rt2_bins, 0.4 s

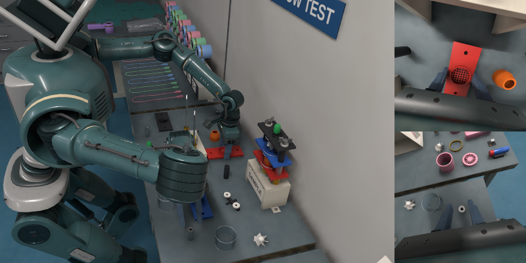R 320 -314 76, 0 -60 -80, -100 0 0, 36. L 532 13 18, -5 0 -100, 7 100 0, 55. Base. Camera 159 -887 790, 23 78 -58, 96 -27 3

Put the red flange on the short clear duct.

0 128 128 128 128 128 128 172 123 128 185 127 128 61 151 128 128 128
